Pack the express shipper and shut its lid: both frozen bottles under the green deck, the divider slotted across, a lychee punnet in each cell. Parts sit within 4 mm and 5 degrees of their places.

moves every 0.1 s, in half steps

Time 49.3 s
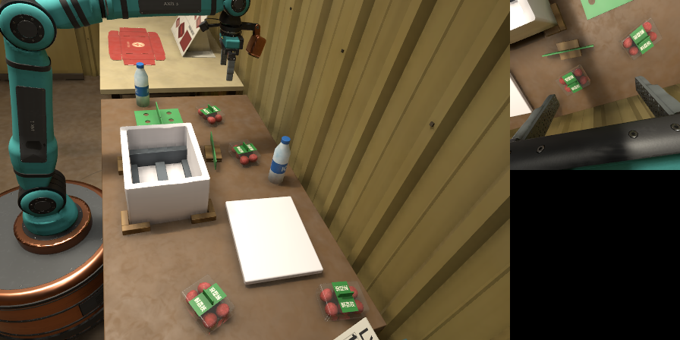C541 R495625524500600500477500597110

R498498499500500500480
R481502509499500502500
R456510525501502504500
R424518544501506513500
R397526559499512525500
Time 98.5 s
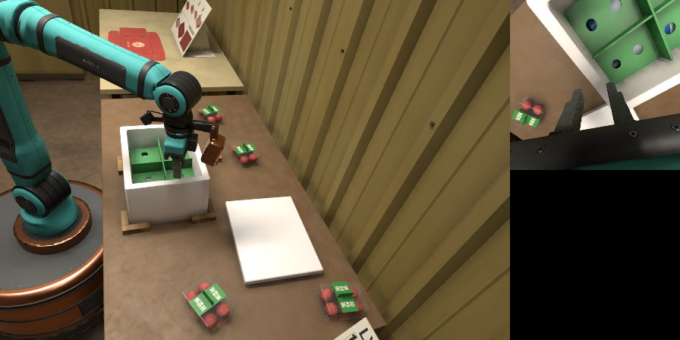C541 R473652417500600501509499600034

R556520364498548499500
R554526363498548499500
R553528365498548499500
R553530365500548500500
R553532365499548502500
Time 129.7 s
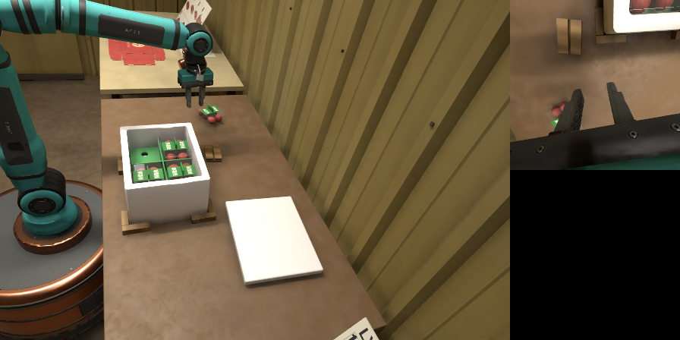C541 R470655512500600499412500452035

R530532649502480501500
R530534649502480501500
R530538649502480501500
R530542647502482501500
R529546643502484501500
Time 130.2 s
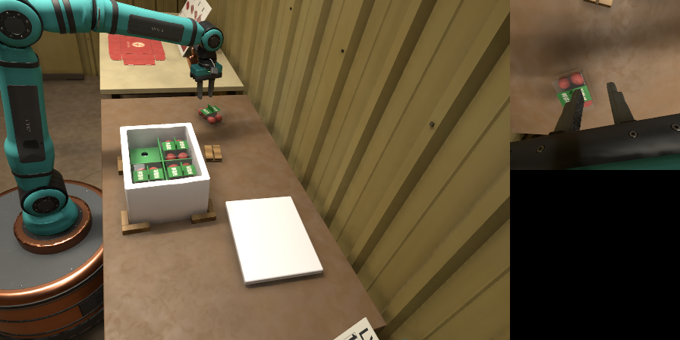C541 R477663544500600499420499440035

R526550625502488499500
R521554599502492499500
R513546568
hold
R502514515502498501500
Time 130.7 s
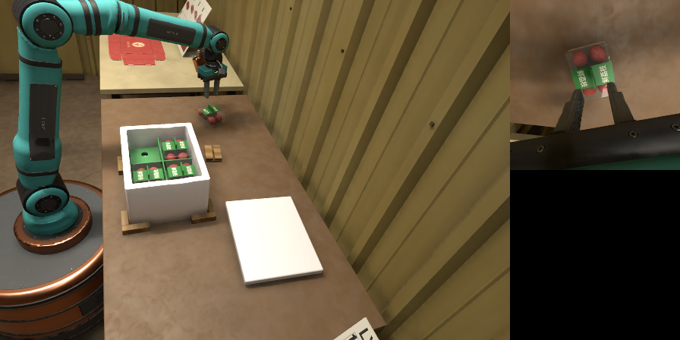C541 R481671562500600499424500435035

hold
hold
hold
hold
R501524498
R501550498
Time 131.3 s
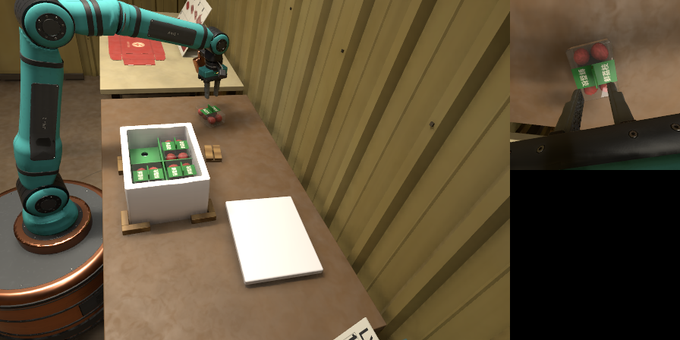C541 R481673563500600500424500435035

R500566500
R500568500
R498556499
R499546498
R499528498
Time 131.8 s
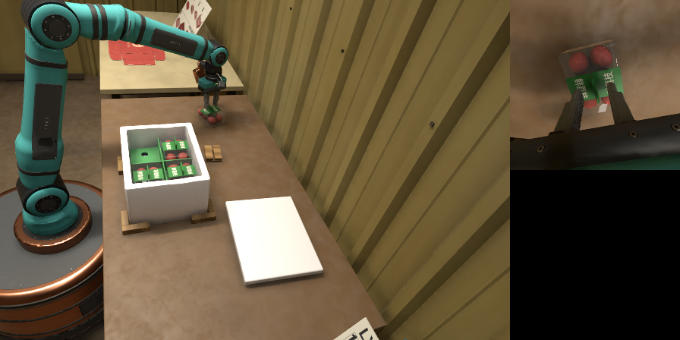C541 R482686563500600500424500435035

hold
hold
R499500498
hold
hold
R499496498500500500466
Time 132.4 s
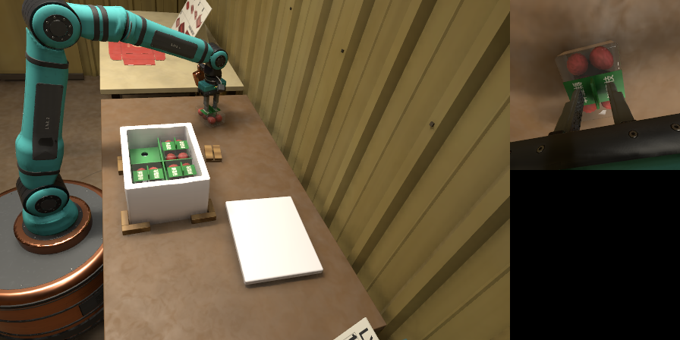C541 R482688563500600500424500435035

hold
hold
hold
R499494498
R496472491
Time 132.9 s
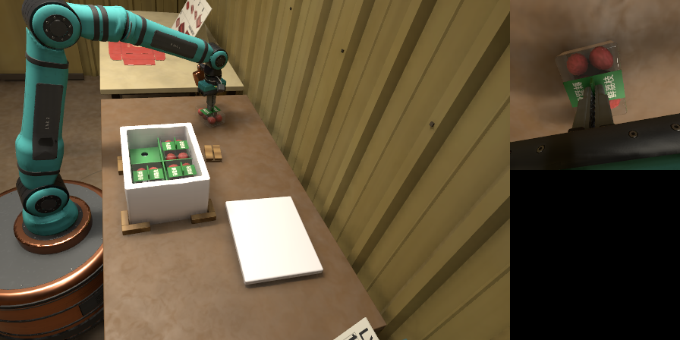C541 R481688563500600500424500435004

R493446481
R487430472501502498500
R483432464
R487452472500502500500
R491472481
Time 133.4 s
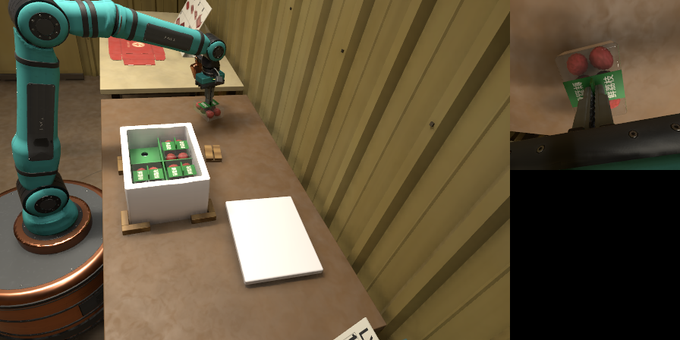C541 R479677559501600500424501435004

hold
hold
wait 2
R490472475500504500500
R480446451500506500500
R467418423500510500500
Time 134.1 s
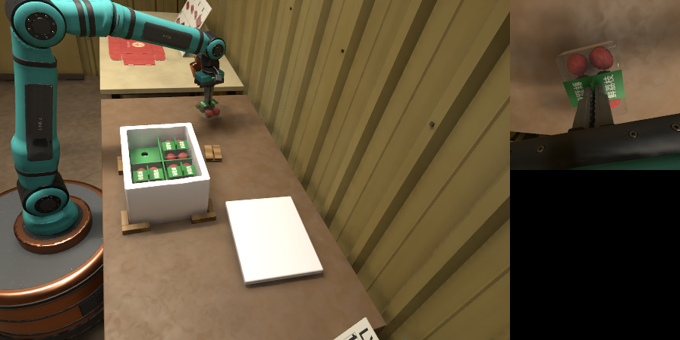C541 R478674555500600500423500437004

R459404406500512500500
R456400397500514500500
R453398392500514500500
R452400385498514499500
R451404383498514499500
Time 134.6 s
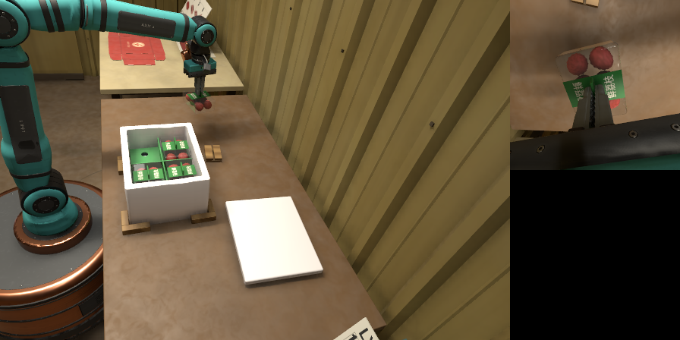C541 R470656536500600500417500444004

R448410378498516499500
R447418376500516500500
R444428371500516500500
R443436366498516499500
R442448362498514499500
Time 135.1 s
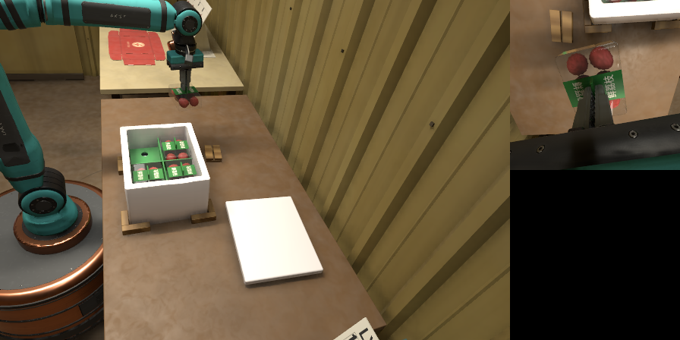C541 R460640512500600500412500452004

R441460360498514499500
R439474357498514501500
R438488357498516501500
R438500357498516501500
R438510357498516499500
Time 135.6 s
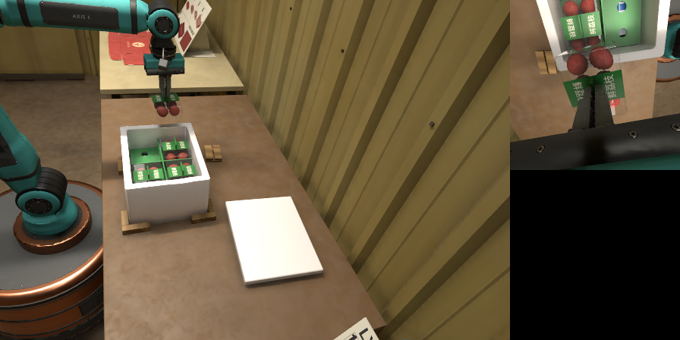C541 R448636485500600500408500461004

R439520359498512499500
R443532368498510499500
R456552397
R469568429
R483584462
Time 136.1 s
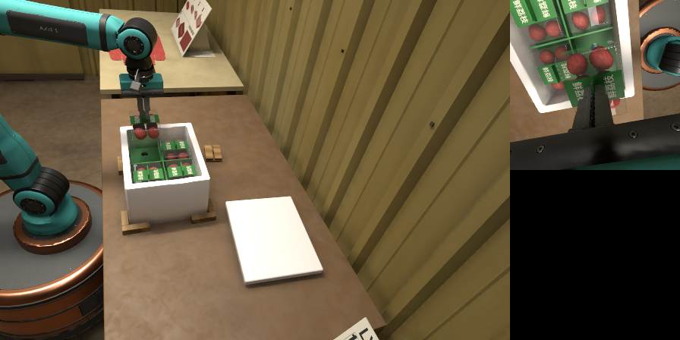C541 R438643462500600500406500467004

R493594481
R496596493
R497594497
R496580499
R496562499
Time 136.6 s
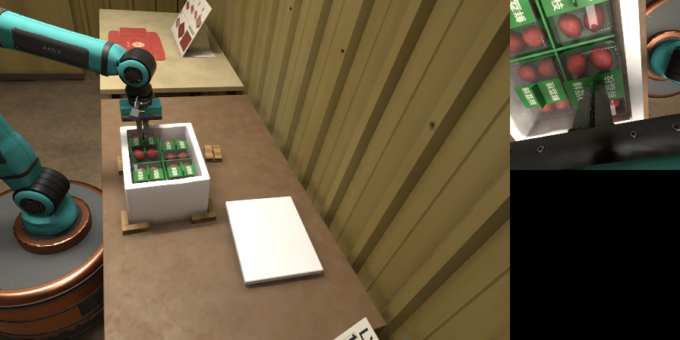C541 R438661460500600499406500467004

R498538499
hold
hold
hold
hold
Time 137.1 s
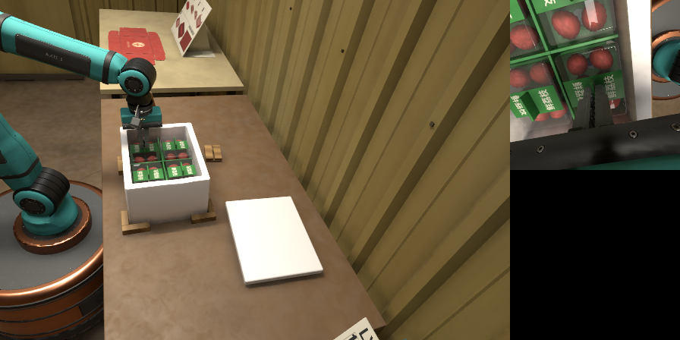C541 R438667460500600499406500467004

R498500499500500500531
hold
hold
hold
R498492499
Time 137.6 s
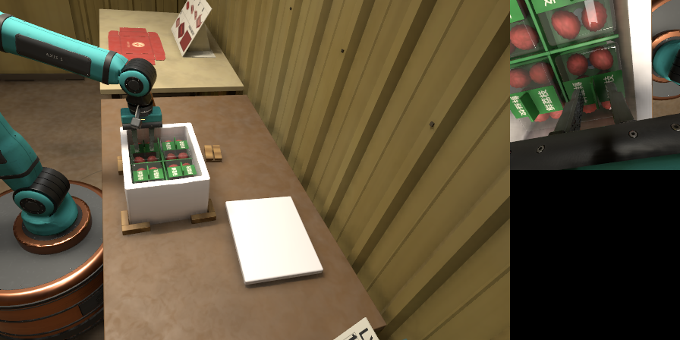C541 R438667460500600499406500467035

R502470499
R513444497
R549436495502502501500
R588444489
R620462485504502501500
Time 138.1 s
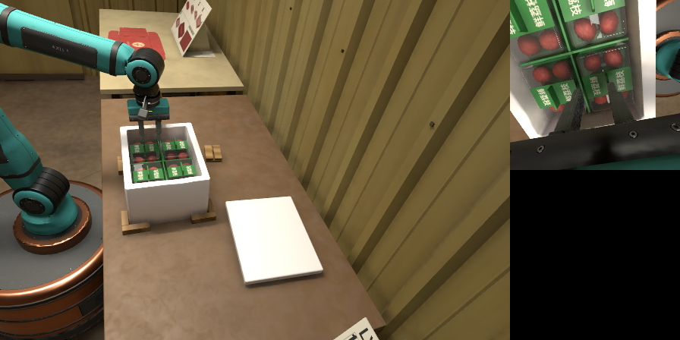C541 R446658459500600500405500468035

R635474483504504501500
R642484483506504502500
R642488483506504502500
R643492483506504500500
R643494483506504500500
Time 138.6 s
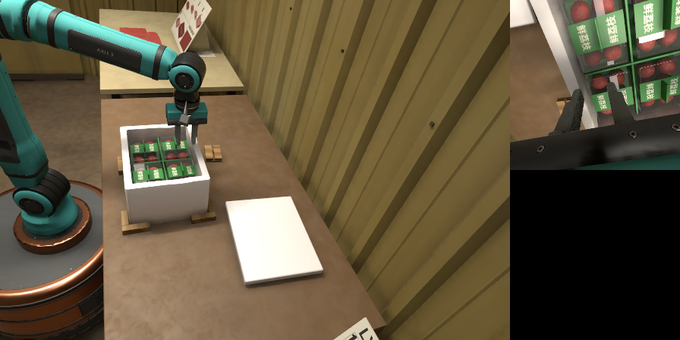C541 R471655456498600504405499470035

R643498483506504500500
R643500483506504502500
R643506483506504502500
R642512483506504502500
R639520484506504500500
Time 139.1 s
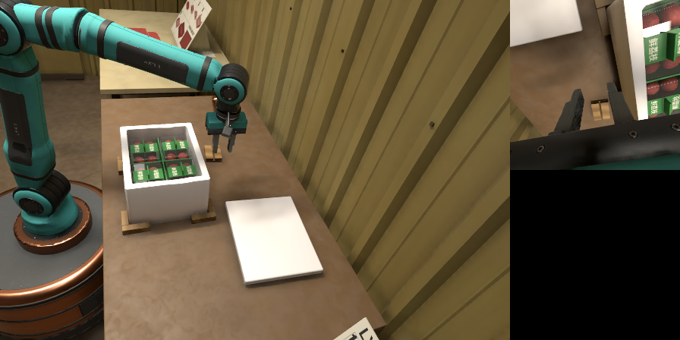C541 R502656452497600508404499473035

R639528484506504500500
R634544487506504500500
R626560487
R606580490504502499500
R586594490504502499500
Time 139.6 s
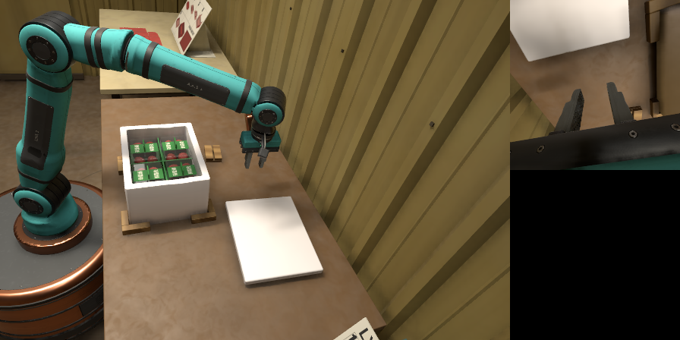C541 R526667449497599512403500475035

R555594494
R532584496
R513556499
hold
hold
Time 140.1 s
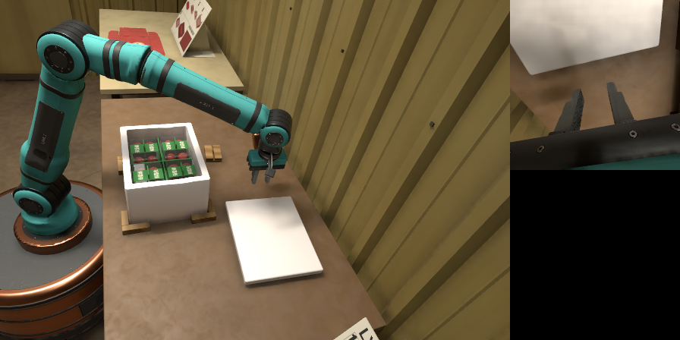C541 R532680448497599513403500476035

hold
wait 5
R497498503
hold
hold
hold
